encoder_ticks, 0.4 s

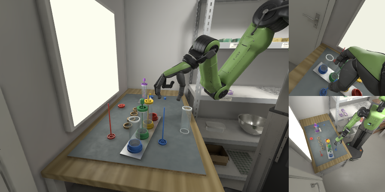R joints 10 21 133 -106 42, 478 -266 248, 14 6 -99, 80 -59 8, 57, tips 15 11 124, 24 83 126, 6 83 125, -10 40 66. Torso joints 819. Base. Camera 784 117 412, -44 -84 -32, -89 46 0
2164,2281,3561,847,2529,57,15,11,124,24,83,126,6,83,125,-10,40,66,819,0,0,2048

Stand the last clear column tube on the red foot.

2171,2274,3545,853,2522,57,15,12,124,24,83,125,6,83,125,-10,40,65,819,-75,5,1967
